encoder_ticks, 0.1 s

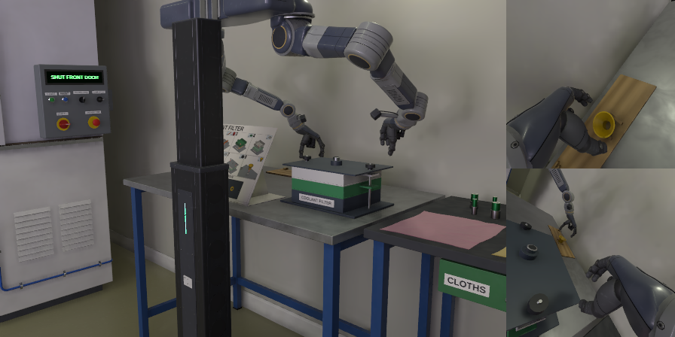R joints 96 79 -122 88 -20 43 72, 408 -339 1071, 28 32 -91, 60 68 42, 45, tips 14 16 124, 24 77 125, 6 76 125, -10 40 66, -22 39 60. L joints 36 68 -108 61 66 -28 19, 621 177 970, -1 0 -100, -93 36 1, 85, tips 15 3 124, 23 -97 125, 7 -96 125, -10 -40 66, -21 -39 59. Torso joints 791. Base. Camera -952 -1175 1270, 66 73 -17, 74 -67 -1
3141,2947,663,3051,1816,2539,2871,45,14,16,124,24,77,125,6,76,125,-10,40,66,-22,39,60,2457,2822,819,2740,2794,1724,2263,85,15,3,124,23,-97,125,7,-96,125,-10,-40,66,-21,-39,59,791,0,0,2048

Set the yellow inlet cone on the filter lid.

3141,2947,663,3051,1816,2540,2871,45,14,16,124,24,76,125,6,76,125,-10,41,65,-21,39,59,2459,2820,819,2742,2787,1726,2267,84,16,3,124,23,-96,125,7,-96,125,-10,-40,66,-21,-39,59,791,0,0,2048
